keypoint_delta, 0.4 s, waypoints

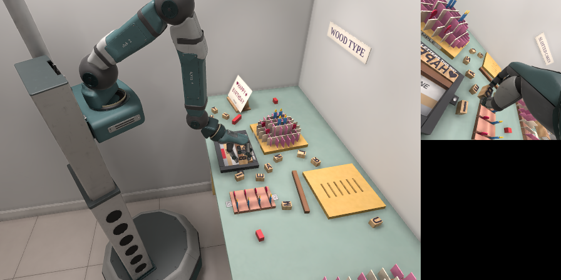R 81 713 702, 21 96 -17, 98 -21 0, 15, tips 15 26 124, 15 67 125, 7 45 63. Base. Camera 824, -4 66 75, 100 5 0

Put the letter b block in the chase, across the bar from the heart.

R474539567533495505503499511t501517496i502484495m500500500 B500500500
